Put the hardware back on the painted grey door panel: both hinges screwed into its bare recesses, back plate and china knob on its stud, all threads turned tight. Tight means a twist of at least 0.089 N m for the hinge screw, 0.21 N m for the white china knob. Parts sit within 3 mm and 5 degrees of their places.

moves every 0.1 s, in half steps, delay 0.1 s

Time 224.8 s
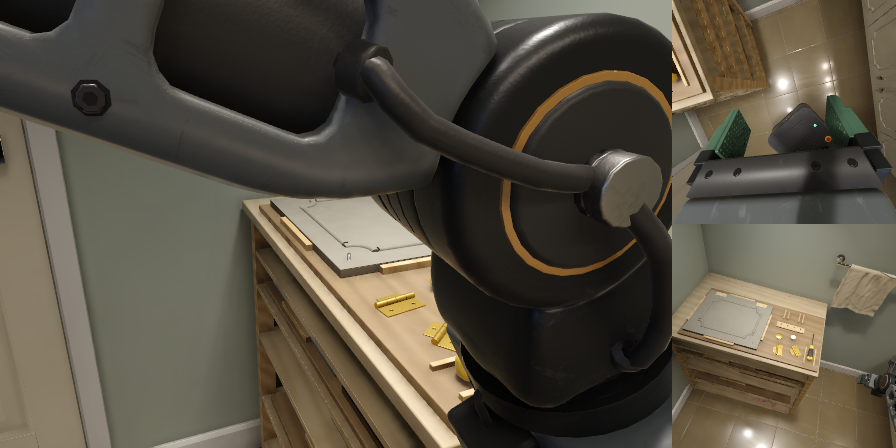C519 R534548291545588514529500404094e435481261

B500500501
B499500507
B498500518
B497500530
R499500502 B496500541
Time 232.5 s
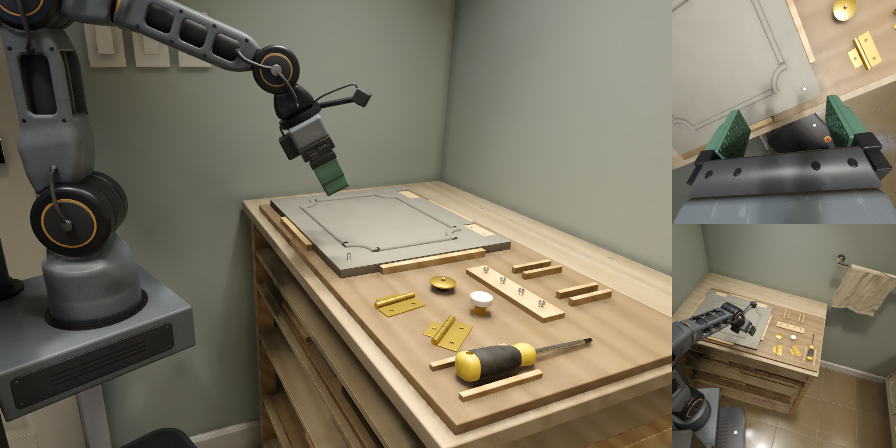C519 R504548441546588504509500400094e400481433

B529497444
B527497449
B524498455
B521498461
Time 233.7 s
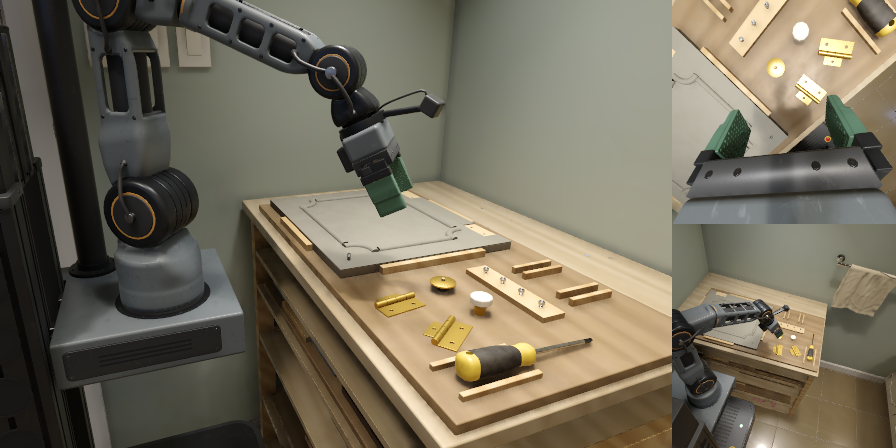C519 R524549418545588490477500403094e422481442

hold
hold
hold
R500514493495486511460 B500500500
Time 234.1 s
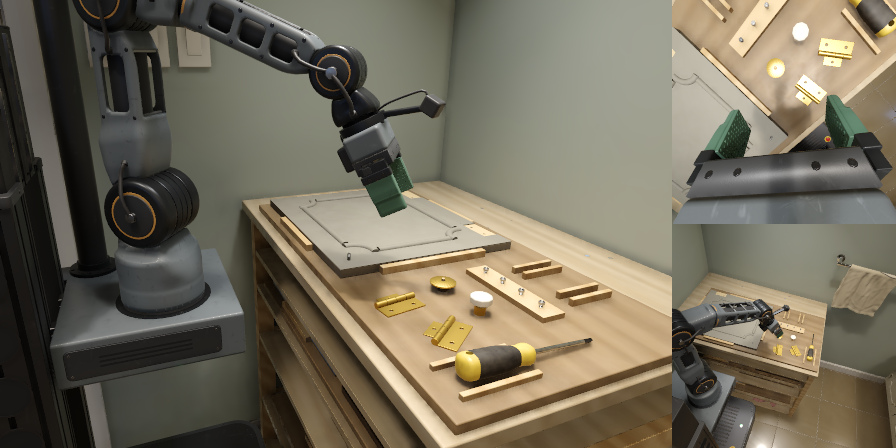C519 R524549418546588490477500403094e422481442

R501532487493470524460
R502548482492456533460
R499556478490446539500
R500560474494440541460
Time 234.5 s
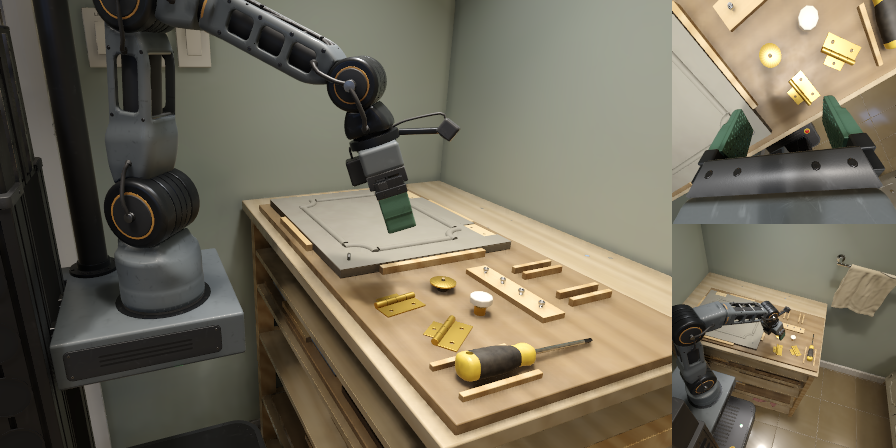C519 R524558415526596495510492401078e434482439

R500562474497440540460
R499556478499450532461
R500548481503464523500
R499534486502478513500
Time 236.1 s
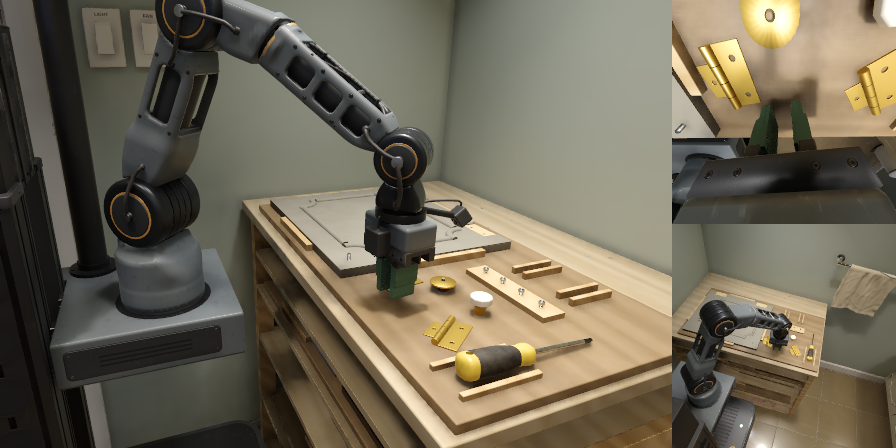C519 R523581408500600500553500415020e455487431

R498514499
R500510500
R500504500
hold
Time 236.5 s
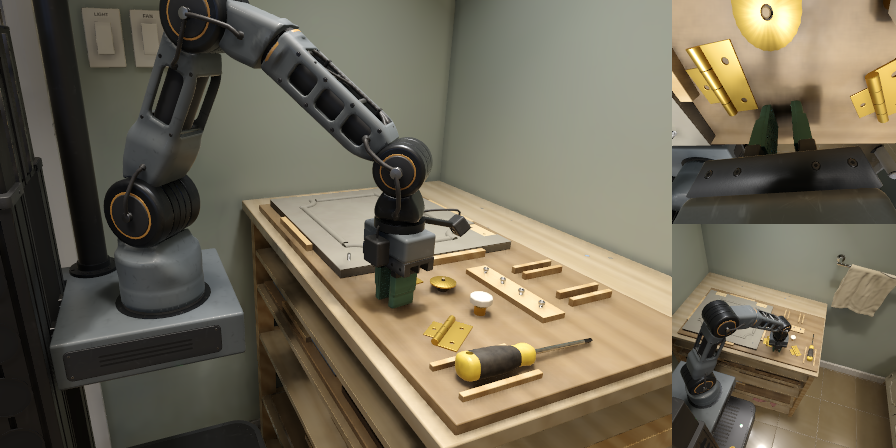C519 R523583408500600500553500415020e456488431

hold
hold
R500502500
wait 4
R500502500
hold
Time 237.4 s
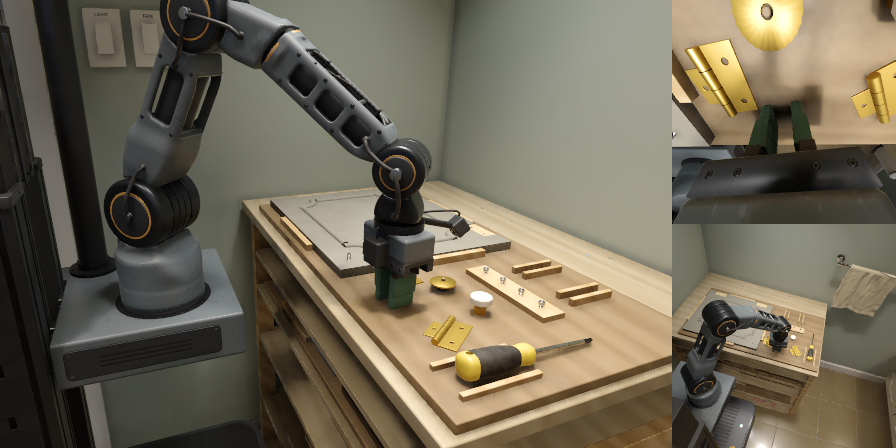C519 R523584408500600500553500415020e456488431

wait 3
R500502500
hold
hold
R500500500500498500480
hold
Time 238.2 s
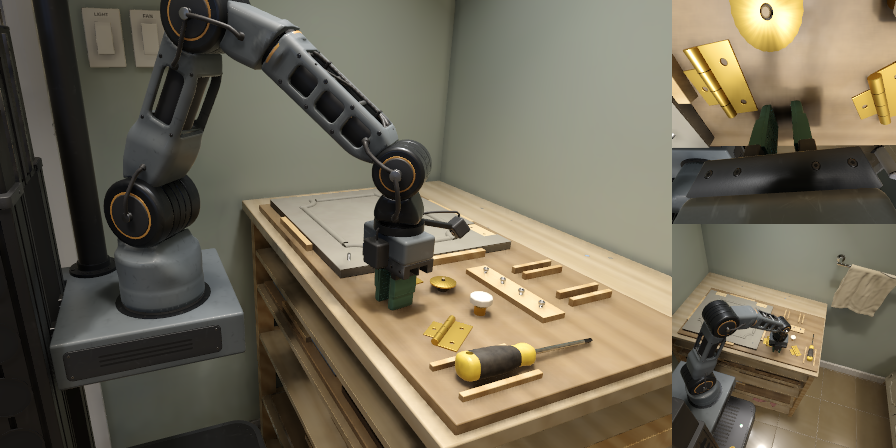C519 R523584408500600500554500416020e456488431

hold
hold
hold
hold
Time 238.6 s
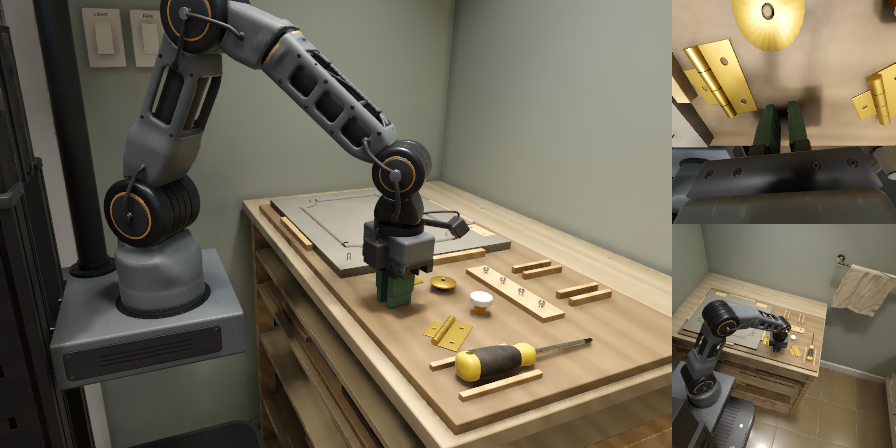C519 R523584408500600500554500416004e456488431

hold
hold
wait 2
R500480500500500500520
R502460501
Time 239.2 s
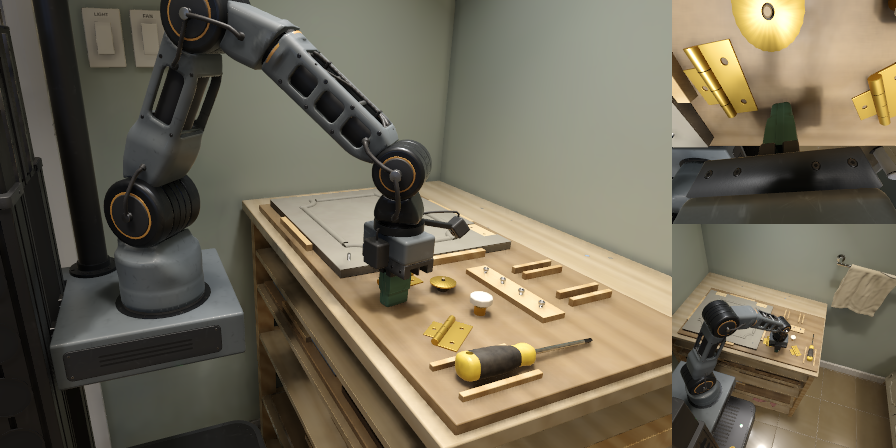C519 R523584408500600500554500416000e455488431

R503446511500502500500
R504444524
R507450542
R510466560500502500500
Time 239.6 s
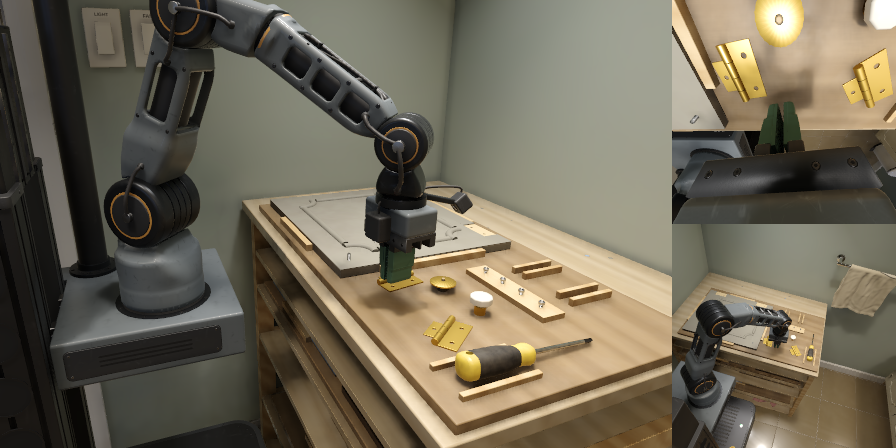C519 R524572412500600500553500415014e450485434

R511488566
R509506562
R506514544
R503516525
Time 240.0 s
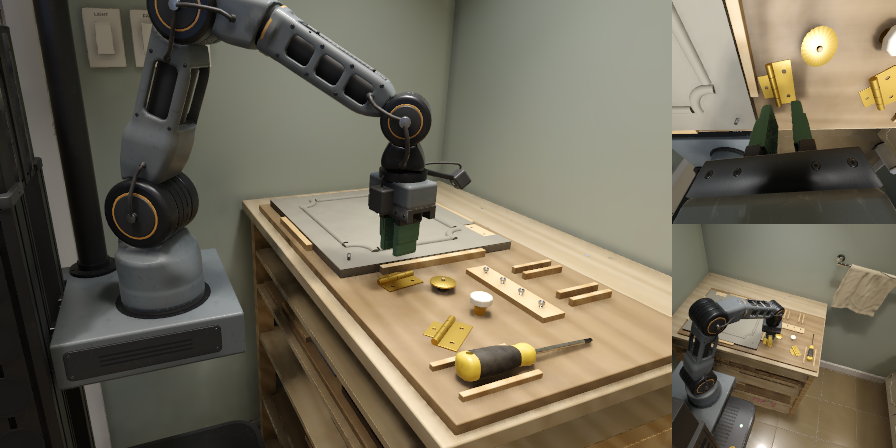C519 R526570425500600500553500415020e450485437

R501510510
R501504503
hold
hold
hold
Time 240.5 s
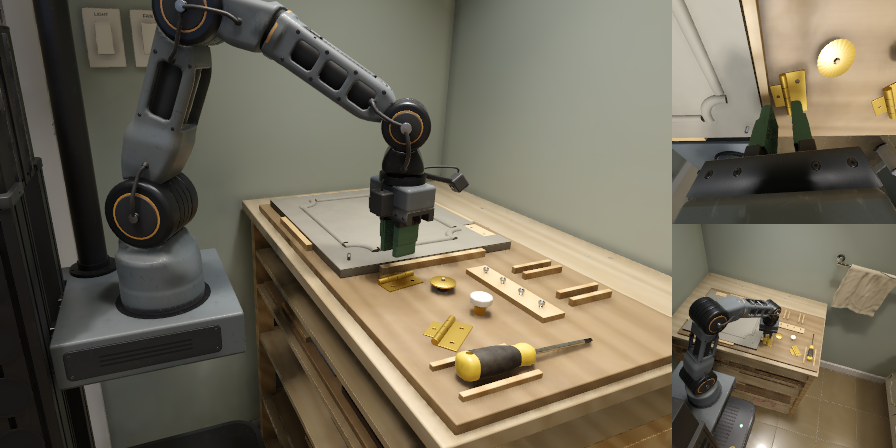C519 R526572427500600500553500415020e451485438

R499512497500502500496
R500526496
R500538496
R500540496
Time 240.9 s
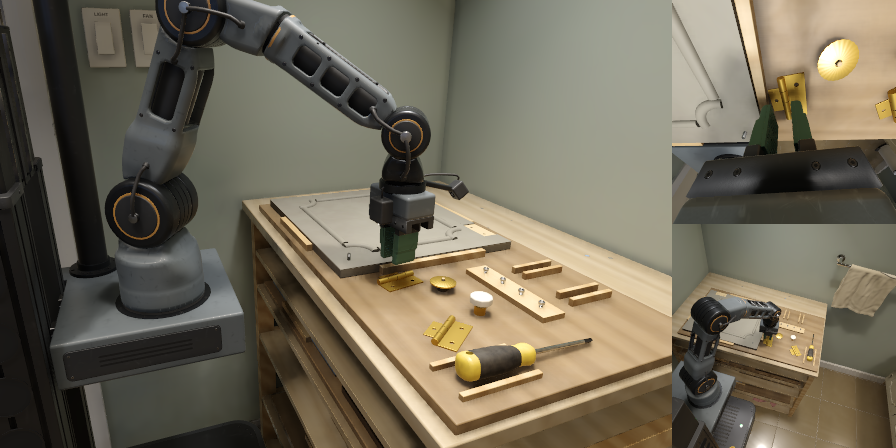C519 R526577427500600500552500414020e453486437

R499536497
R499526497
R500516500
R500510500
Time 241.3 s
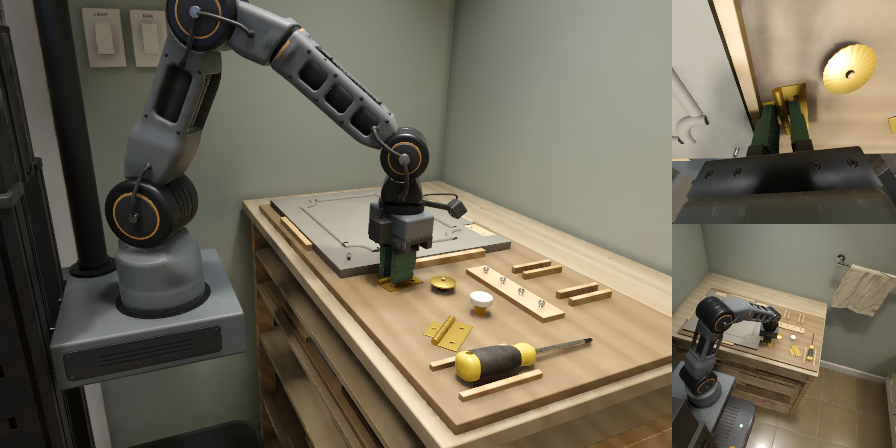C519 R526583426500600500552500414016e456487437

hold
R500502500499500502500
hold
hold
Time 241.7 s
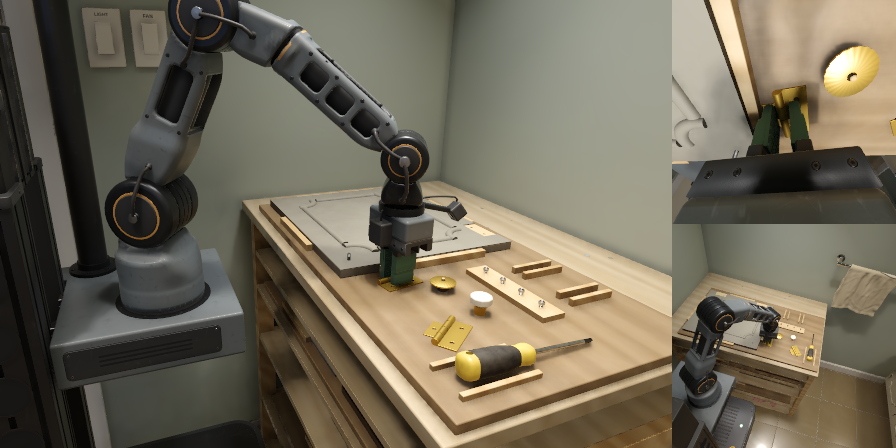C519 R526583426500600500552500414016e457488437

R500502500500500500484
hold
hold
hold
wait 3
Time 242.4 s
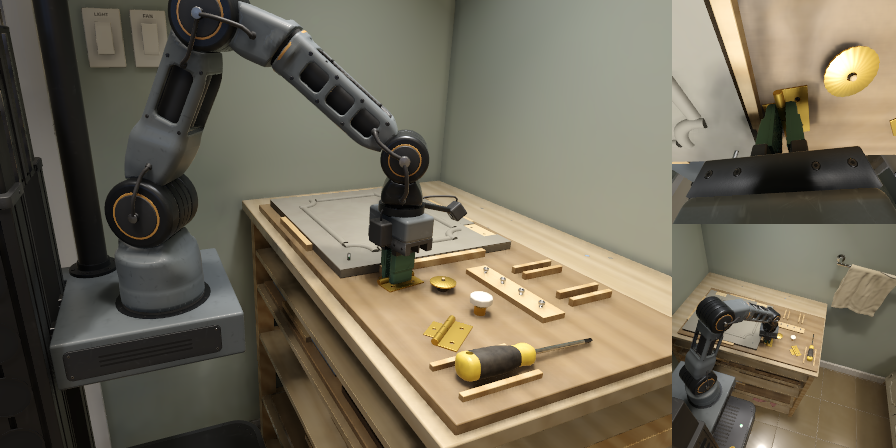C519 R526583426500600500552500414009e456487437

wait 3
R500486500
R500468500
R502448508500504500500
R504440521500510500500
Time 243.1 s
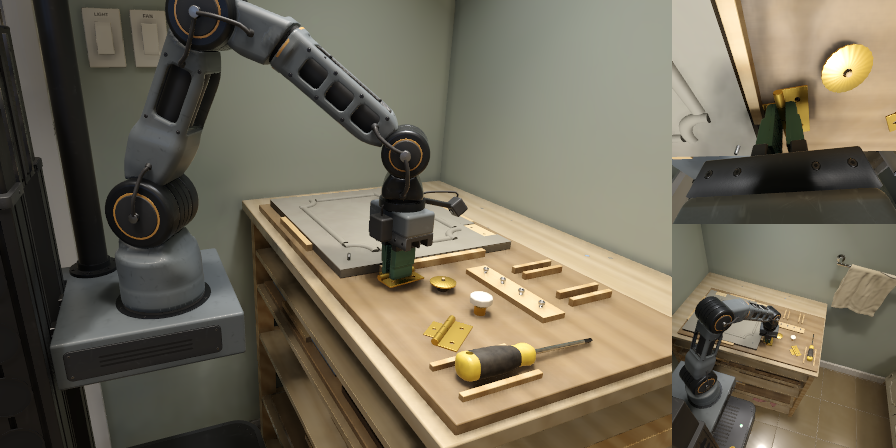C519 R526579426500600500551500414009e453486437

R508448547500520500500
R513462574500532500500
R516478599500544500500
R517492614500552500500
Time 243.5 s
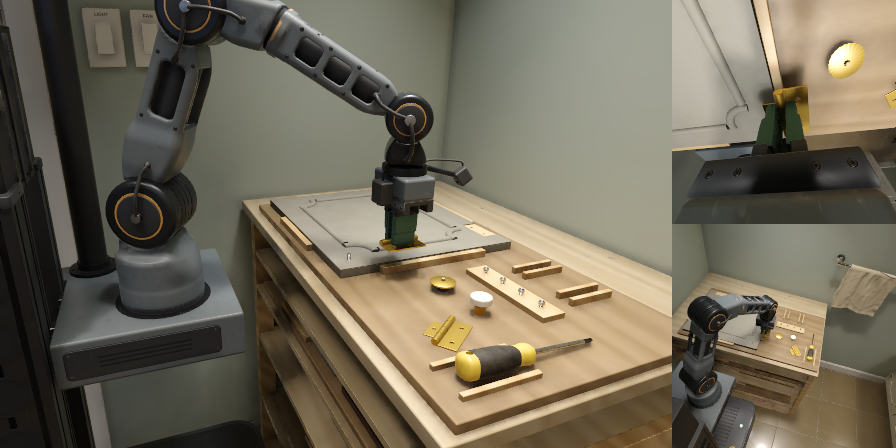C519 R528569439500600500534500406009e451485441

R518500624500556500500
R520500627500558500500
R520500625500560500500
R521500623501560498500
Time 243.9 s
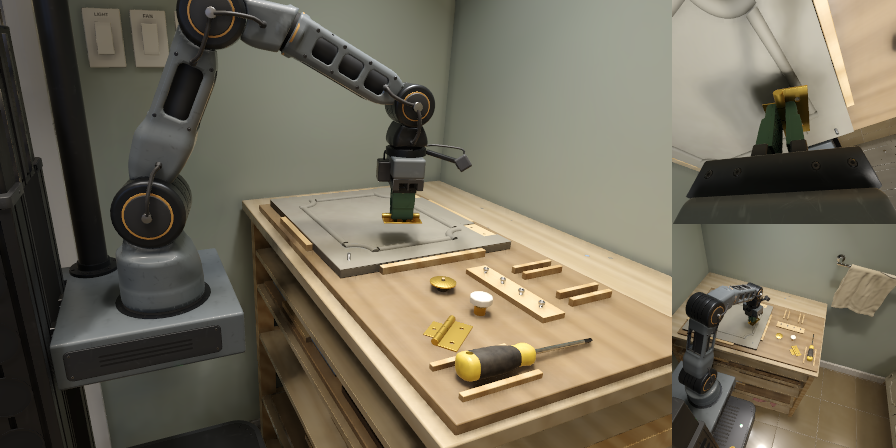C519 R532568466500600499492499400009e457488449

R520500625501562498500
R520500625500564500500
R520500627500566500500
R520500625501566498500
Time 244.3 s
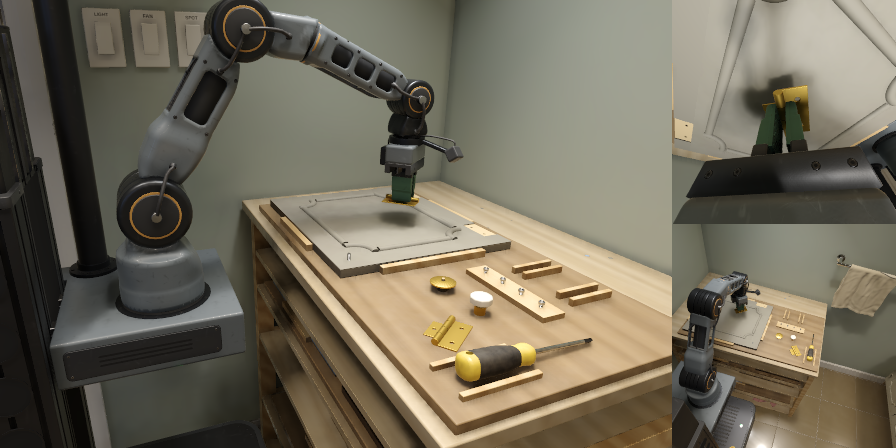C519 R536568493499600499447499415009e465494461

R519502622501566498500
R519504618501564498500
R516506599500550500500
R515508579500536500500
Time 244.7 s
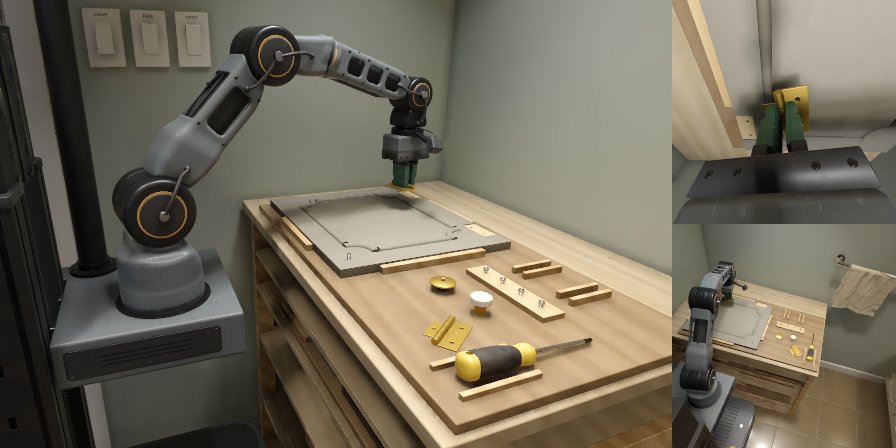C519 R540568519500600500414500449009e472506474

R510510556501522498500
R507510535501510498500
R502506515
hold
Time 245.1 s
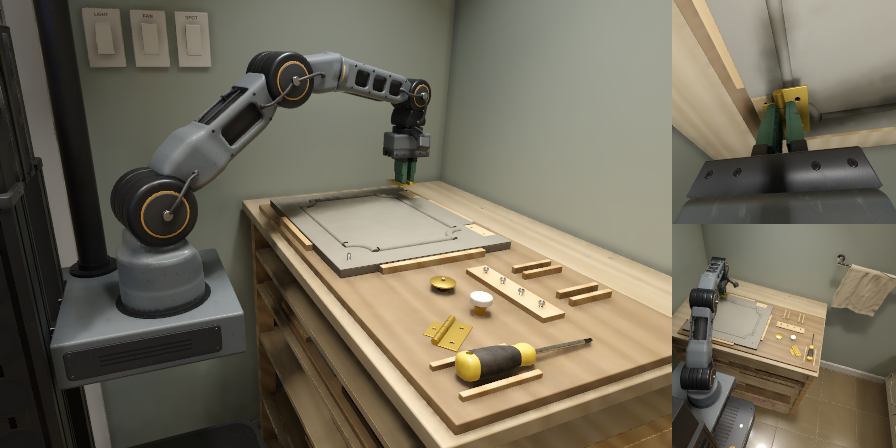C519 R542570530500600500408500462009e475512479

R500500500
hold
hold
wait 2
R508506510502500501500
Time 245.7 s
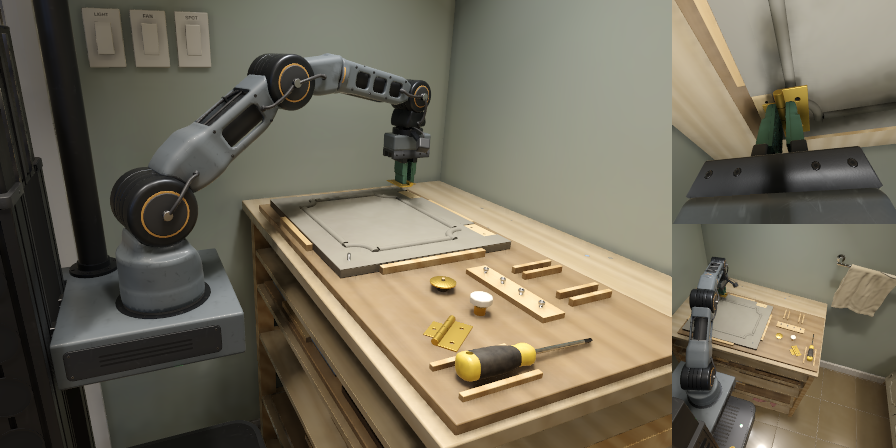C519 R542570530500600500408500461009e475512479

R519512523503500502500
R527520533503500502500
R531522538505500503500
R527524536
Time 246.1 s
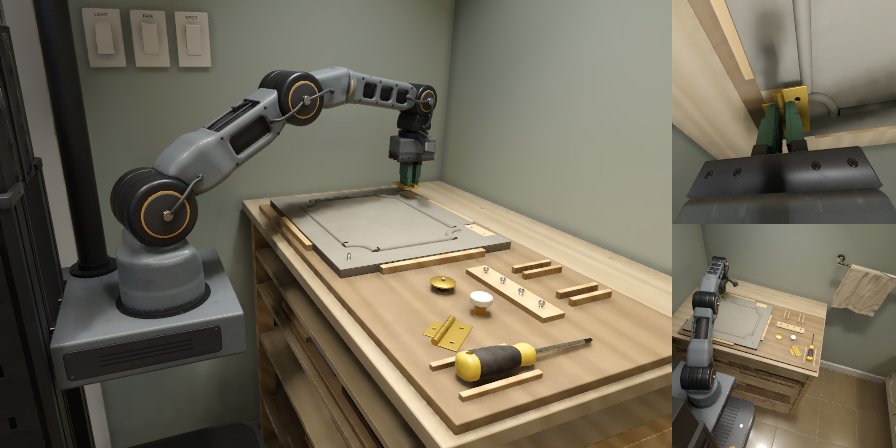C519 R547573537498600503408499461009e481524484

R523524528504500500500
R511518516
R504514505
R502512501
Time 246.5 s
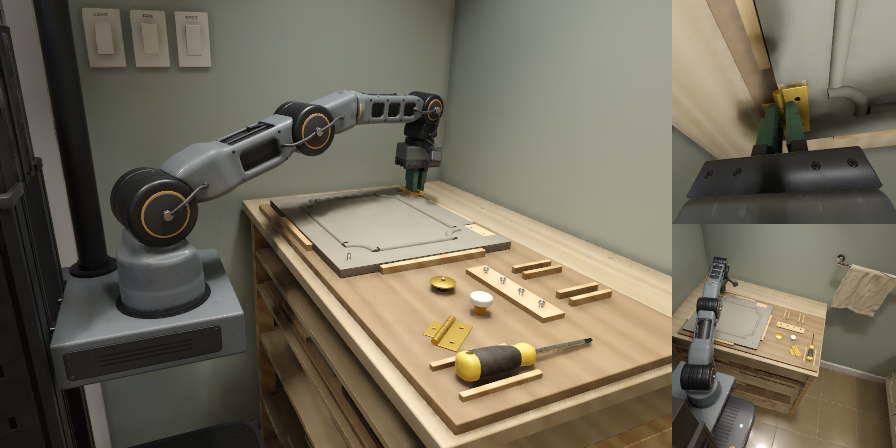C519 R550578541498600505408500461009e484534487

hold
R501502498
R500500496
R501500494
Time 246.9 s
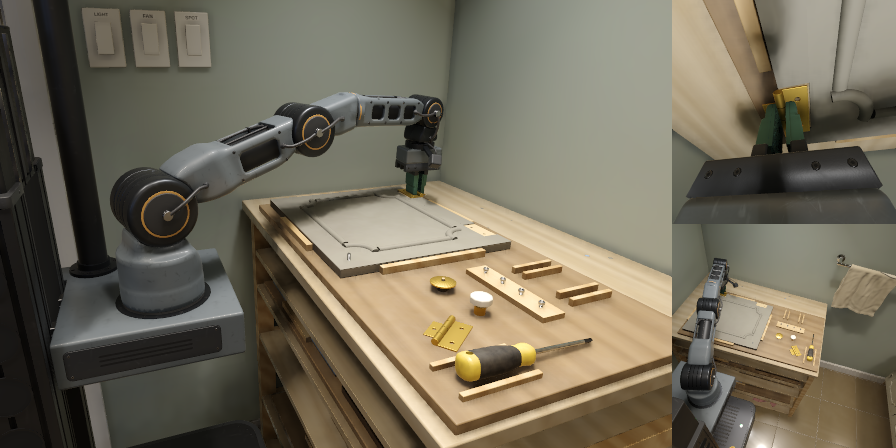C519 R551579540498600505408500461009e484534487

R503500495
R502500497498500499500
R502502497494500499500
R501502498492500498500
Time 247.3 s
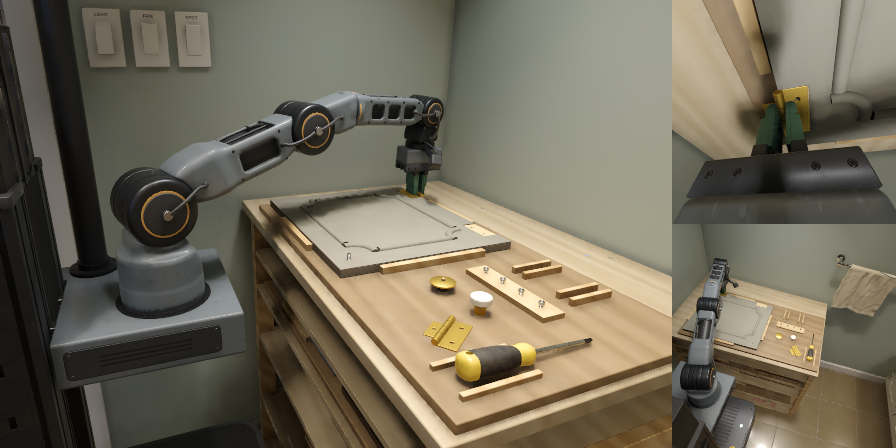C519 R551579540499600503408500461009e485535487

R498502499493500496500
R498502499497500498500
R496502500
hold
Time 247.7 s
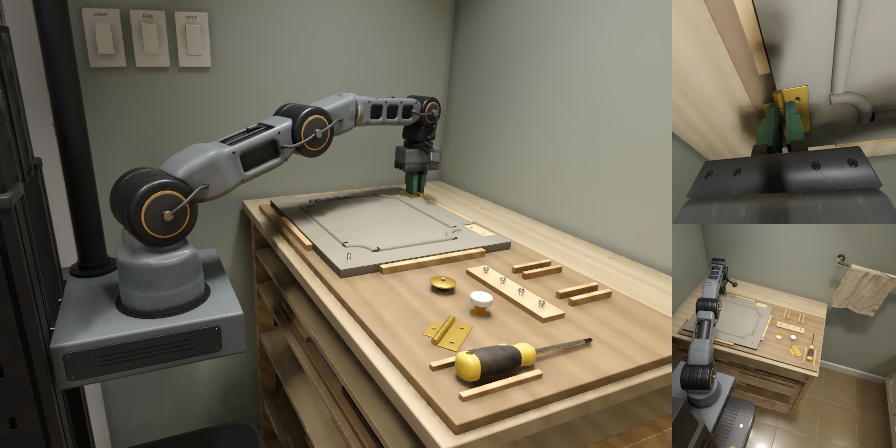C519 R550579540500600500408500462009e484534488

hold
hold
R500502500500500500511
R499502502
hold
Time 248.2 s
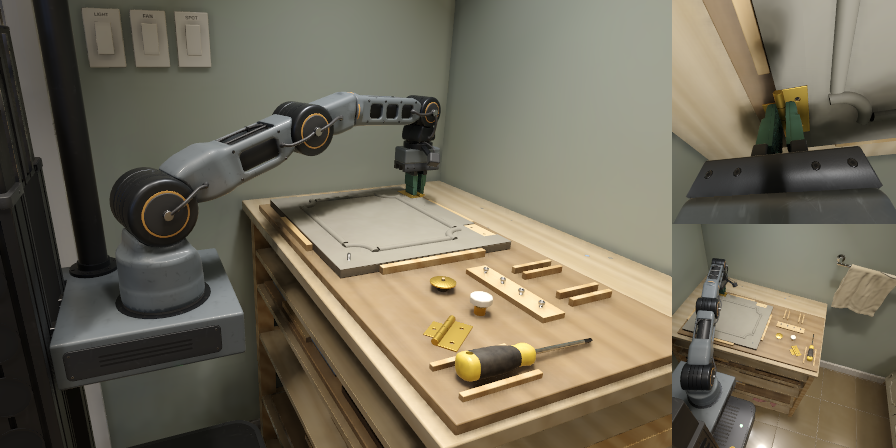C519 R550579540500600501408500462009e484534487

hold
hold
hold
R501502498
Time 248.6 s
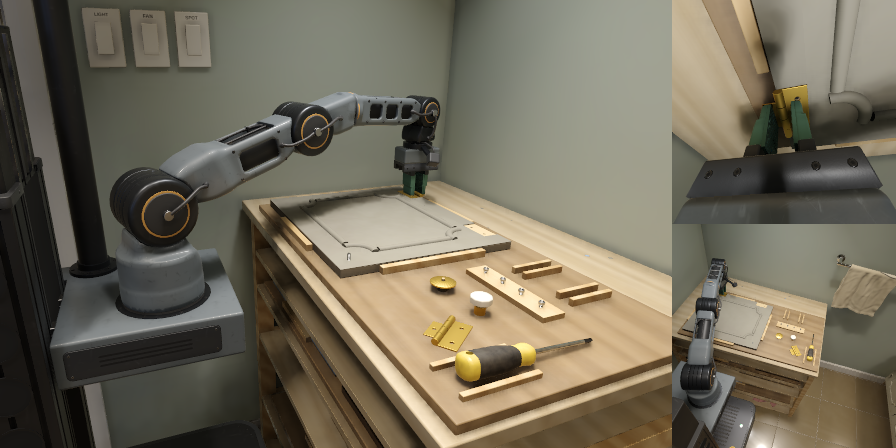C519 R550580540500600501408500461020e484534488

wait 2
R499480497500498500510
R500460493500496500500
R499450476500488500500
R499454452499476502500
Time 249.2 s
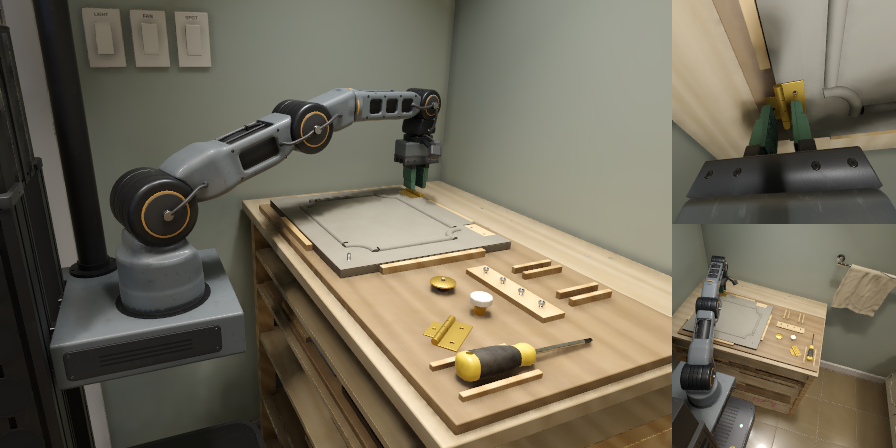C519 R550573538500600500410500457023e483530486

R495466424500462500500
R491482403500452500500
R488490385500446500500
R488498378500442500500
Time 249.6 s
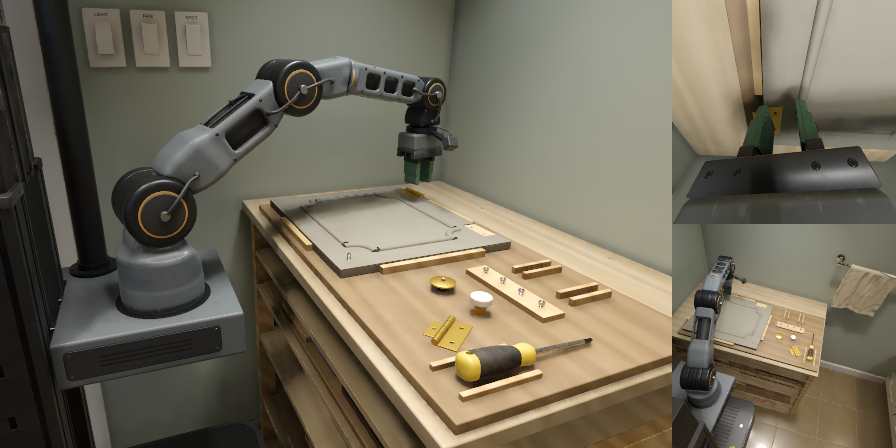C519 R548568518500600500429500430030e477510473

R487500372499440502500
R487500372499440502500
R490500374501444503500
R490500374499444502500
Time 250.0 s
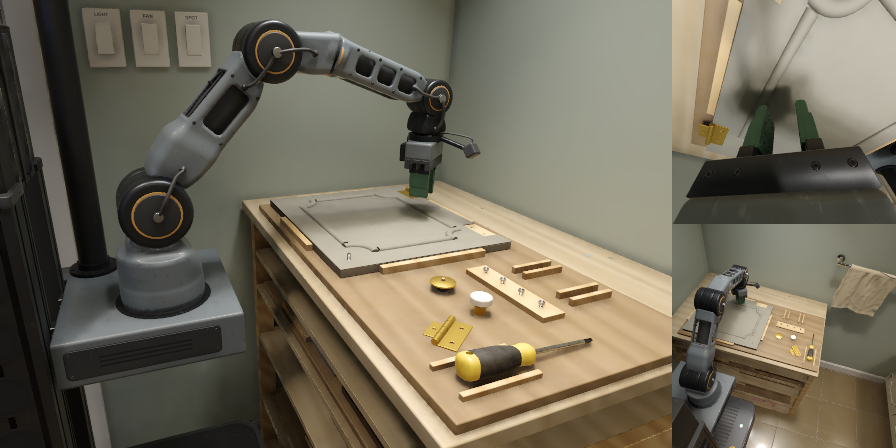C519 R546568490500600501466501406030e470497459

R489500373500444500500
R489500376500446500500
R490500374499448502500
R490500374499448502500
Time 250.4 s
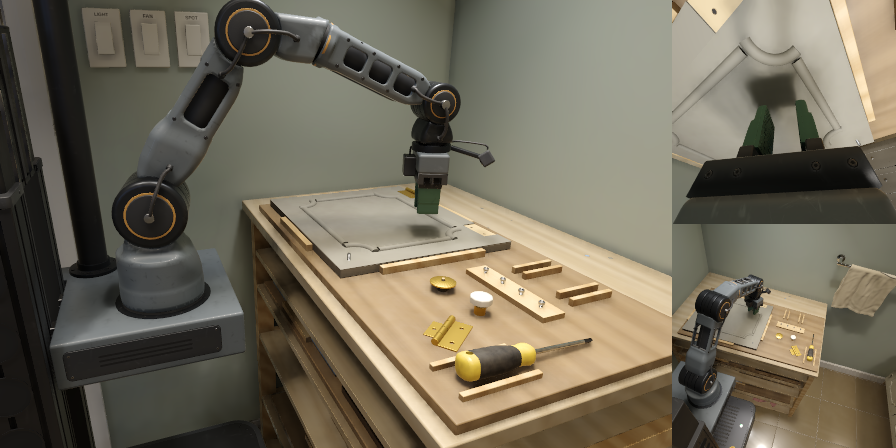C519 R543568462500600501506501400030e465492448

R490500374500448500500
R490500374500450500500
R489500376499450502500
R490500374499450502500
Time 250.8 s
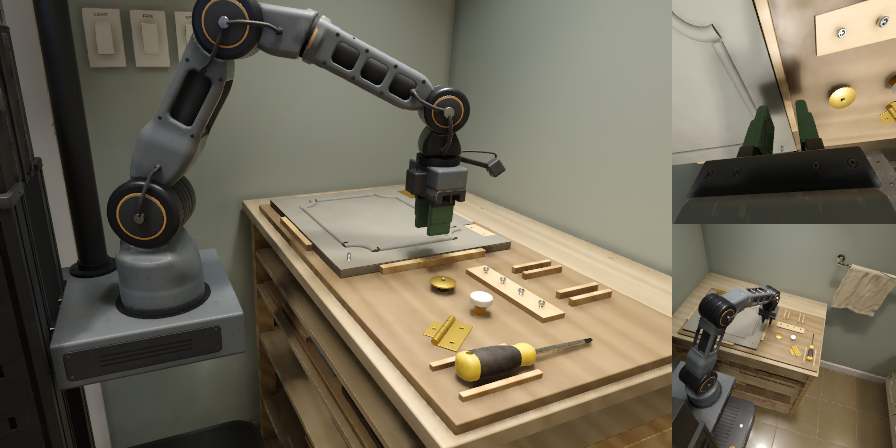C519 R541568435500600501544501410030e462490439

R490500374500450500500
R490500374500450500500
R491502382500452500500
R494506388500456500500
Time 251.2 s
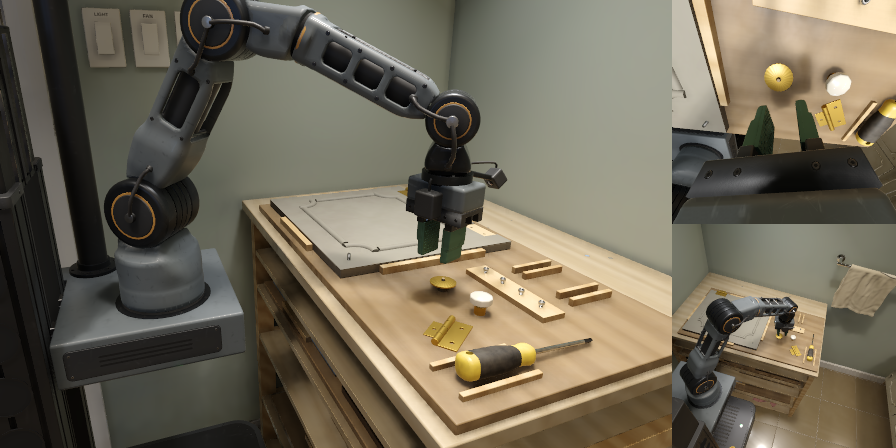C519 R539568407500600501574501432030e462491430

R495512405497466501500
R496516427497478501500
R497516451500488500500
R499516471
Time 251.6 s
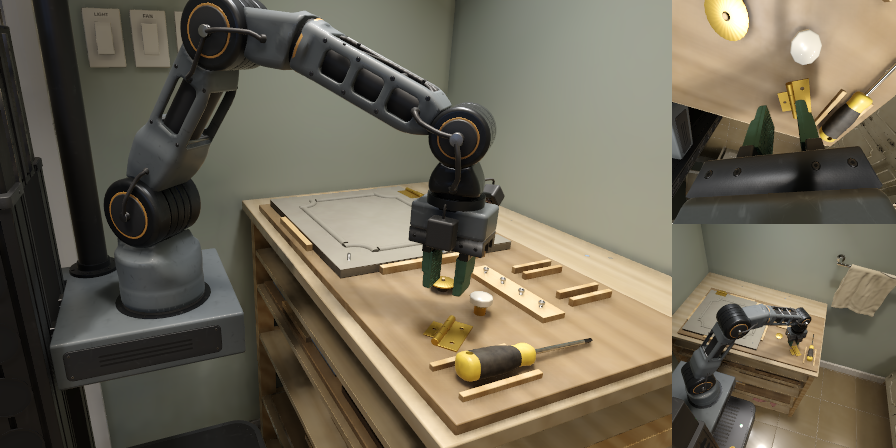C519 R537571390500600501585501447030e465494424

R500510488
hold
R500500500
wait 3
R499512497500500500490
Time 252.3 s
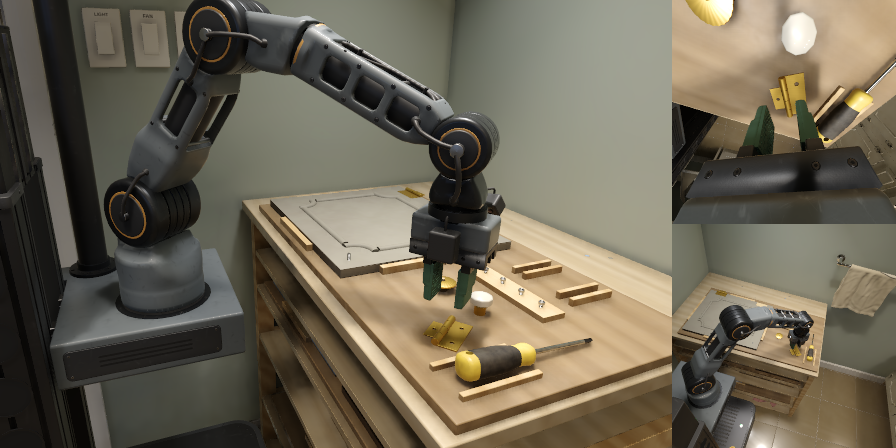C519 R537572389500600500585500447030e466494423

R500526496
R499536494500498500500
R499540494
R499534494
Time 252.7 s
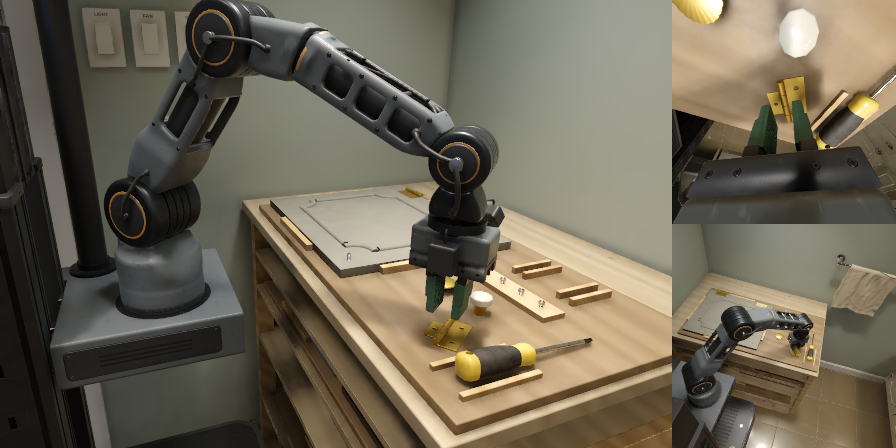C519 R537578388500600500585500448020e468496421

R499526497
R498516499
R500510500
hold
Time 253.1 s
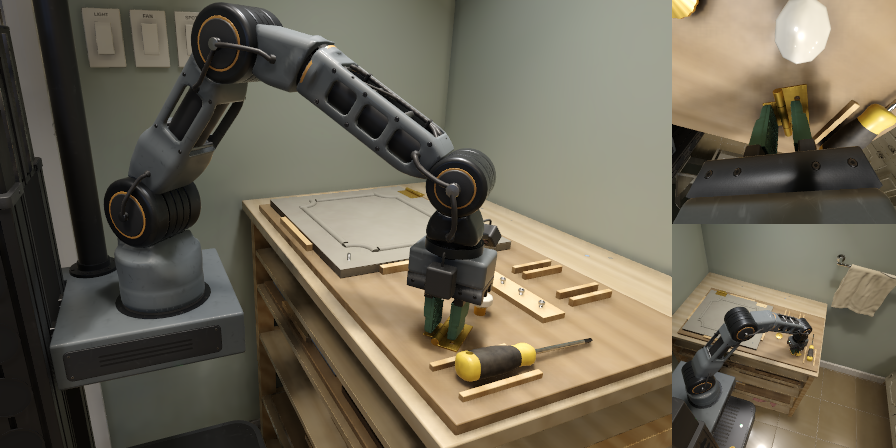C519 R537583387500600500585500448020e469497421

hold
R500502500500500500480
hold
hold
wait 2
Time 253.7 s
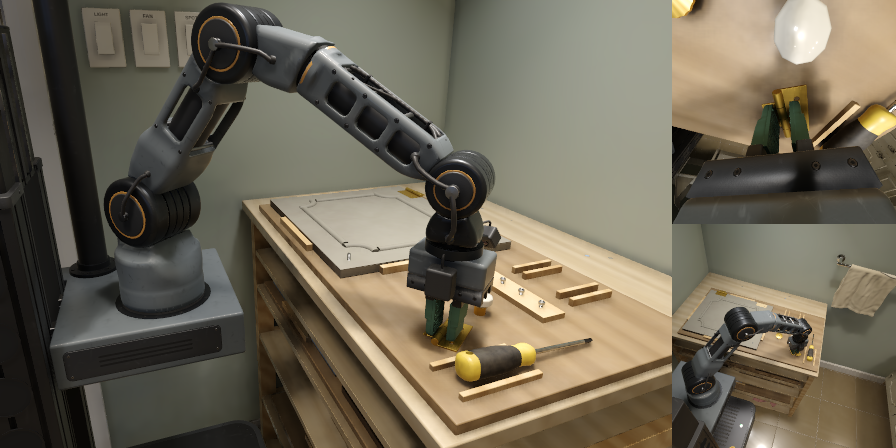C519 R537583387500600500585500448009e469497421

hold
hold
hold
R500486500
R501468503
